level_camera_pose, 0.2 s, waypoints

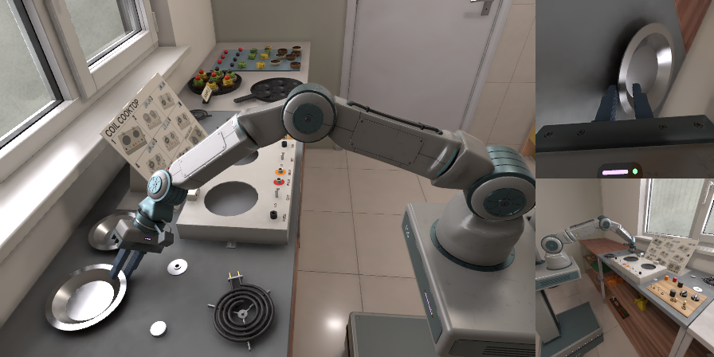R -362 640 510, -53 71 -46, -54 -70 -46, 22. Base. Camera 668, -3 60 80, 100 4 0
R410660378447571454446430454022 B500500500

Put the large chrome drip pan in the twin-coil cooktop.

hold
